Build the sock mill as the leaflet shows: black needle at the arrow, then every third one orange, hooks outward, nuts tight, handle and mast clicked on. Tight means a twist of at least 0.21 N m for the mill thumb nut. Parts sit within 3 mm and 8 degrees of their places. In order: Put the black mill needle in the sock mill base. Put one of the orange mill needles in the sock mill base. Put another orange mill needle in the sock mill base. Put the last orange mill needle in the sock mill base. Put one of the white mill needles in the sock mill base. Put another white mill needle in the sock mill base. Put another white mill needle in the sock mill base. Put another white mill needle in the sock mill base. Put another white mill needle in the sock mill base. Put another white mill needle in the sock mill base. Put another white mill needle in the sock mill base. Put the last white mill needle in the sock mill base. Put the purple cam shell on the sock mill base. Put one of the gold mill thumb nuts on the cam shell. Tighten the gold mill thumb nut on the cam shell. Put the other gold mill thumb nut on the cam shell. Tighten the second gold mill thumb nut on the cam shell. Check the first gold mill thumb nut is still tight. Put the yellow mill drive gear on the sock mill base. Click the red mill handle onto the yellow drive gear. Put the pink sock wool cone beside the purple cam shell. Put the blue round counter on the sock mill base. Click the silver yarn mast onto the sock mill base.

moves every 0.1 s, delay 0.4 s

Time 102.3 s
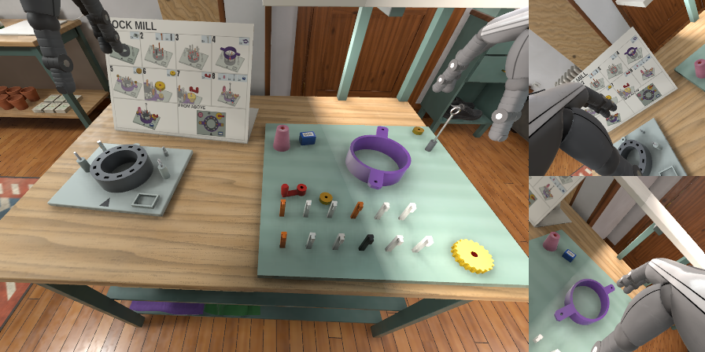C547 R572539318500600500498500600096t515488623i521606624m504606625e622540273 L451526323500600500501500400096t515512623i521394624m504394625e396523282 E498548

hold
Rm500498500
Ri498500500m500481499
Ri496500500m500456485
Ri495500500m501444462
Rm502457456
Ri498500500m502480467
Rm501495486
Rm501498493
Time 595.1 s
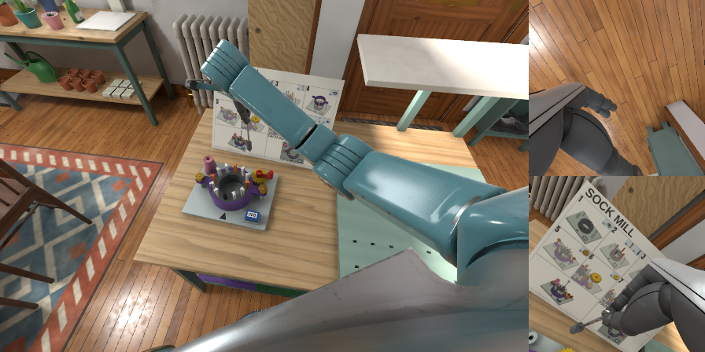C555 R485601374500600500535500594000t515540624i517550625m506544568e537578314 L439695127515524404518404478096t515512623i521394624m504394625e444589158 E479554

R500525499e501507495
R500514499
hold
hold
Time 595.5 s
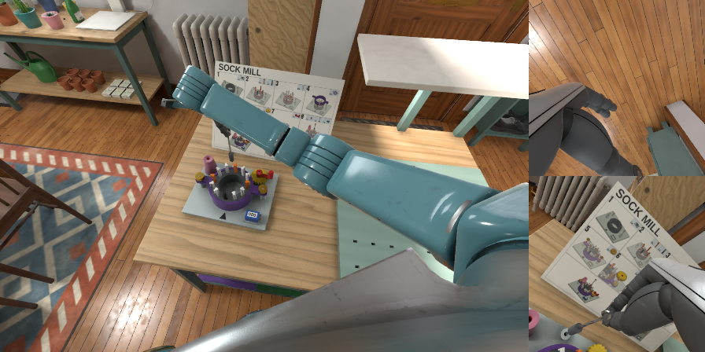C555 R474612371500600499536501593000t515540624i517550625m506544568e527575311 L440694127515524404518404478096t515512623i521394624m504394625e444589158 E479554

hold
R501500501
R502501503
R503502504499500501500
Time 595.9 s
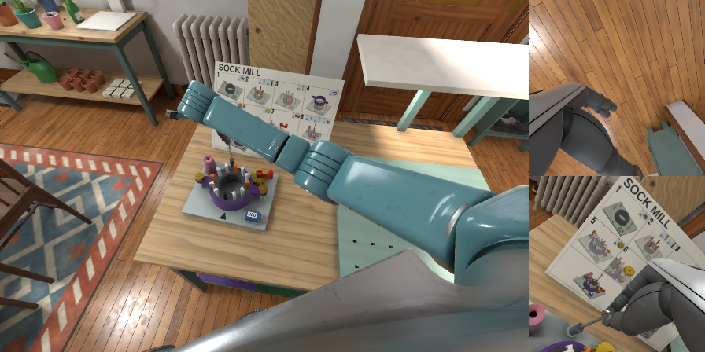C555 R473617371500600499536501593000t515540624i517550625m506544568e527577310 L439695127515524404518404479096t515512623i521394624m504394625e444589158 E479554

R503502504
R502502503
R501502501
R500503500
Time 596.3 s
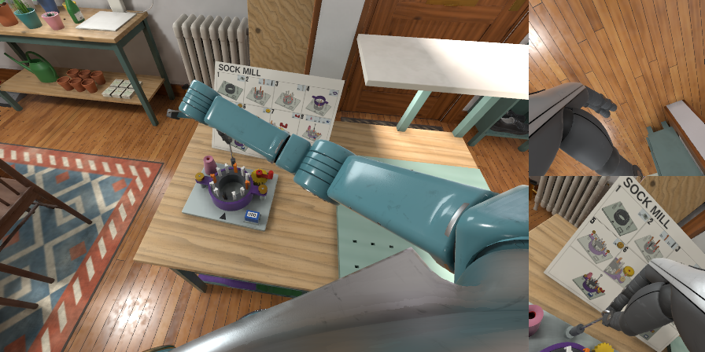C555 R474617372500600499535501593000t515540624i517550625m506544568e528577310 L439695127515524404518404478096t515512623i521394624m504394625e444589158 E479554

R500503500
R500503500
R500504500t502506498m500500499
R500505500499500500500
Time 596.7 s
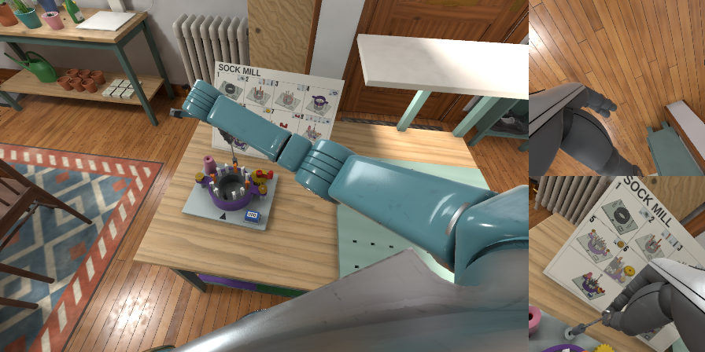C555 R475618373499600498536502593000t515540624i517550625m506544568e528577310 L439695127515524404518404478096t515512623i521394624m504394625e444589158 E479554

R500505500t501506498i501495498
R500507500
R500509500
R501500500i500498500
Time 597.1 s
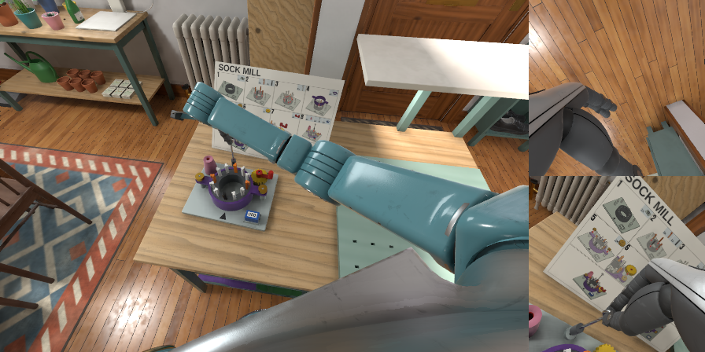C555 R475620373499600498535502593000t515540624i517549625m506544567e528577310 L439695127515524404518404478096t515512623i521394624m504394625e444589158 E479554

hold
hold
hold
Ri501495499
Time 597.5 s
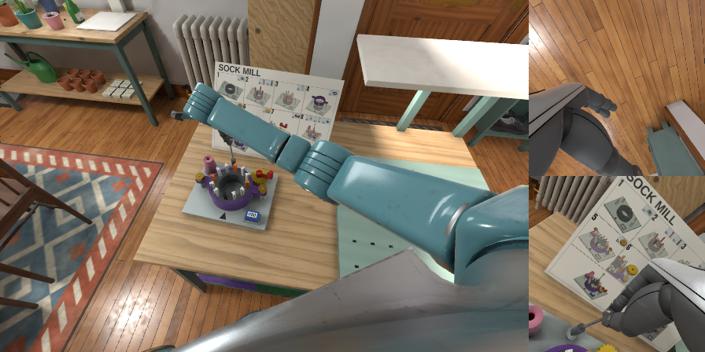C553 R475616375498600498536502593000t515539624i517547624m506544567e528573312 L439691129515524404518404478096t515512623i521394624m504394625e444585160 E479554

hold
hold
hold
hold
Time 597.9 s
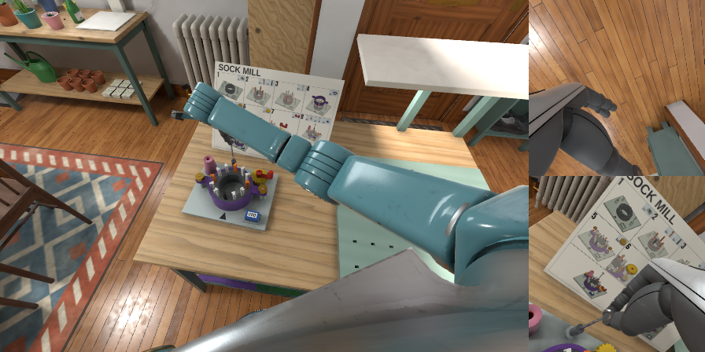C555 R475620373499600498536503593000t515540624i517550625m506544567e528577310 L439695127515524404518404478096t515512623i521394624m504394625e444589158 E479554

R500496499
R500494499
R500496500
hold
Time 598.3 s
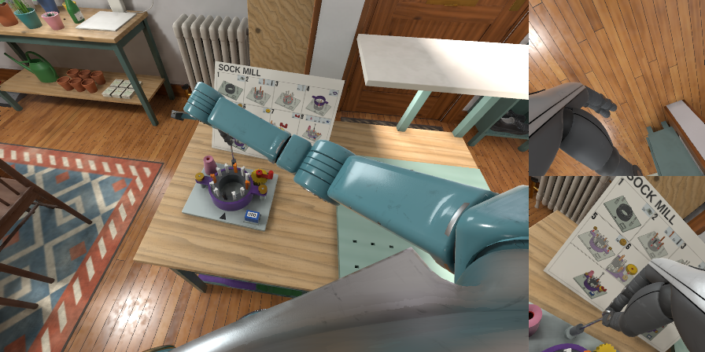C555 R475620373499600498536503593000t515539624i517549625m506544567e528577310 L439695127515524404518404478096t515512623i521394624m504394625e444589158 E479554

hold
hold
R499499499
R499499499501500499500
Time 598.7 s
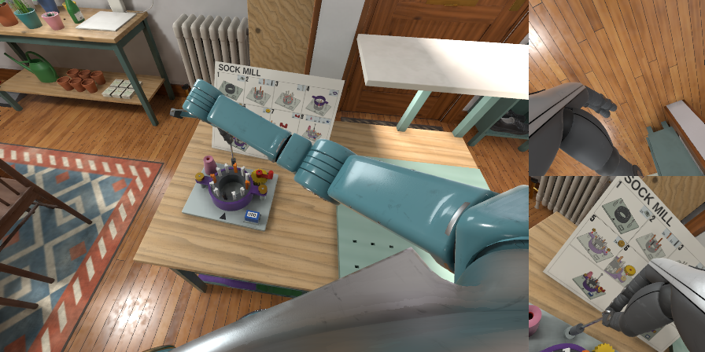C555 R475618373499600498536503593000t515539624i517549625m506544567e528577310 L439695127515524404518404478096t515512623i521394624m504394625e444589158 E479554

R499500499
R500502499
R500503500
R500503500
R500503500
R500504500
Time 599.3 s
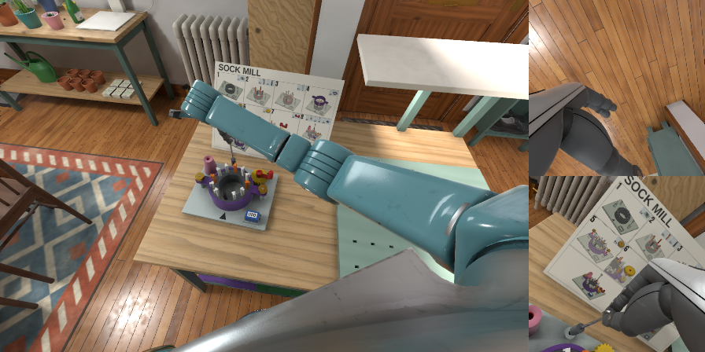C555 R474618373500600499535502593000t515539624i517549625m506544567e527577310 L439695127515524404518404478096t515512623i521394624m504394625e444589158 E479554

R500505500
R500505500
R500505500
R500506500
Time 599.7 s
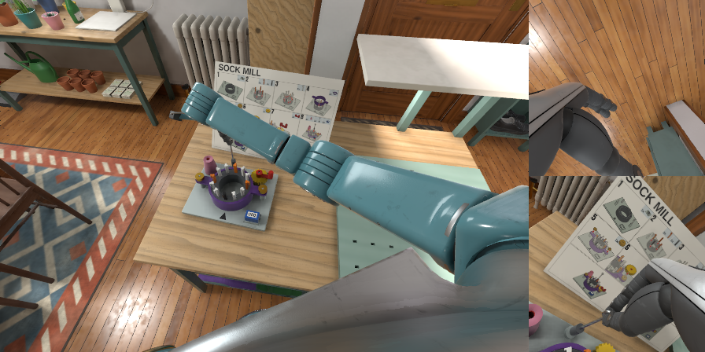C555 R474619373500600498536502593000t515539624i517549625m506544567e527577310 L439695127515524404518404478096t515512623i521394624m504394625e444589158 E479554

R500505500
R500505500
hold
R500500500500500500500
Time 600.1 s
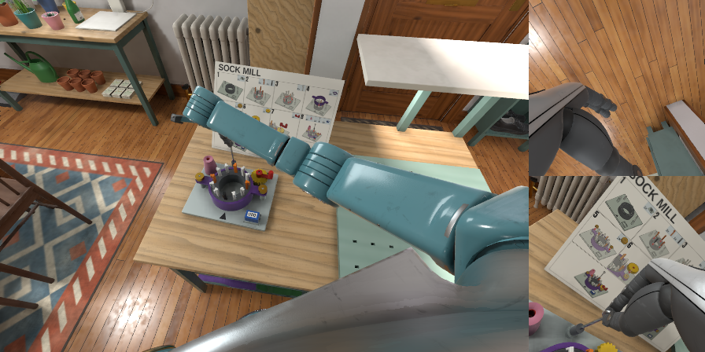C555 R474622373500600498536502593000t515539624i517549625m506544567e527578309 L439695127515524404518404478096t515512623i521394624m504394625e444589158 E479554

hold
hold
hold
hold
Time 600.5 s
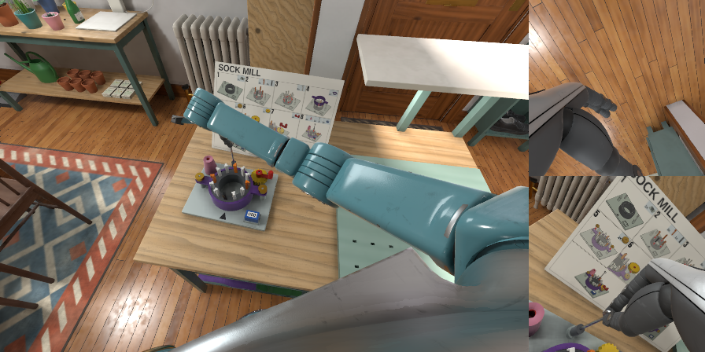C554 R474622373499600499536501593000t515540624i517548625m506544567e527578309 L439695127515524404518404478096t515512623i521394624m504394625e444589158 E479554

hold
Ri500497499
R500501499t500502500i500499500
Rt500499500i500501500
Rt500494500i499508501m500500503
Rt501487500i498515501m500500505
Rt501480499i498523500m500500506
Rt500488500i498520498
Rt500497500i499508499
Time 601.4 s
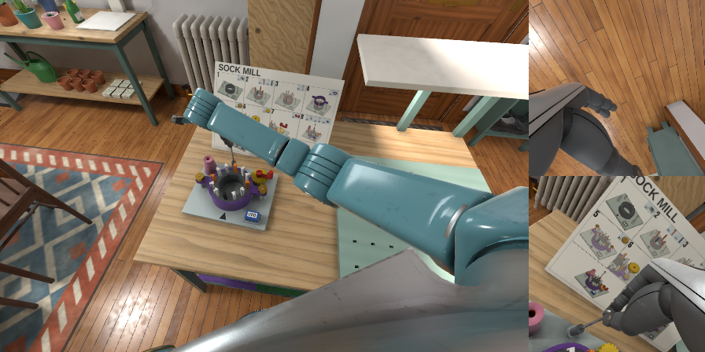C555 R474622373499600499536501593000t515539624i517549625m506544567e527578309 L439695127515524404518404478096t515512623i521394624m504394625e444589158 E479554

Rt500504500i500499500m500500501
hold
Ri500497500m500500501
Ri500498500
